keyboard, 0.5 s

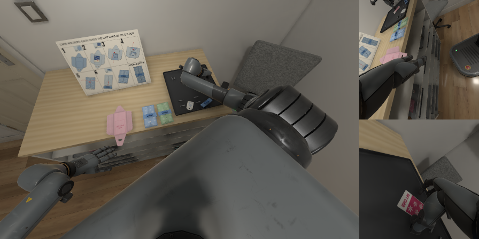R 151 641 594, 14 98 -10, 71 -3 70, 38, tips 17 10 114, 27 84 116, 6 44 75, -13 40 66. L -392 639 60, -23 96 -15, -56 -26 -79, 48, tips 71 -87 87, 34 -146 93, 6 -157 97, -22 -148 93. Base. Camera 1529, 0 89 45, 100 0 0

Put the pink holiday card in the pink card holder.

R> f12 w1 L> x1
